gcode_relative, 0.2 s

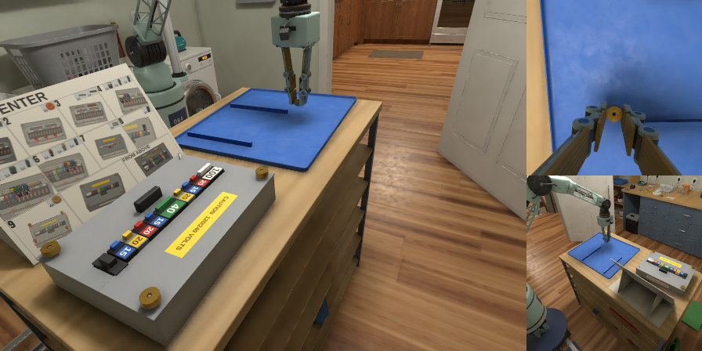R 883 -153 965, 1 0 -100, -99 11 -1, 25. Base. Camera 1304 -1033 1312, -46 70 -55, 86 50 -9

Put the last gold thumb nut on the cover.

G91 G1 X-10.7 Y-44.6 Z10.3 A0.3 B0.0 C4.5 S0.0
